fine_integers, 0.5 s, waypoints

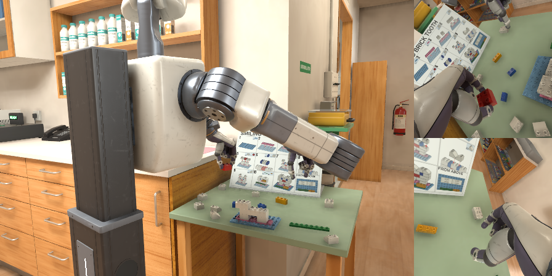R 594 -167 142, -1 1 -100, 91 -41 -1, 28, tips 15 17 124, 15 76 125, 7 44 74, -10 40 66, -21 39 60. L 436 60 180, 0 0 -100, -93 37 0, 13, tips 16 -27 124, 15 -66 125, 6 -44 68, -10 -40 61, -21 -40 55. Base. Camera -473 -663 447, 74 66 -14, 67 -74 -3
59392,-16708,14236,-26254,-17028,28,2811,1528,1691,12402,1473,7631,12520,662,4373,7372,-962,4021,6577,-2137,3927,5962,43564,5985,18044,17628,-25964,38,1322,1557,-2657,12374,1522,-6604,12478,639,-4353,6820,-966,-4014,6077,-2090,-3957,5512,0,0,0

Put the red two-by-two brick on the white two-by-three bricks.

61910,-18068,14223,-27067,-15939,57,2784,1519,1711,12401,1477,7702,12516,663,4374,7384,-973,4001,6574,-2105,3939,5901,40170,-7723,15292,24037,-20230,2,0,2051,-6796,10390,2332,-2536,10283,645,-4406,6336,-1011,-4143,5671,-2128,-4109,5134,-35,-28,9
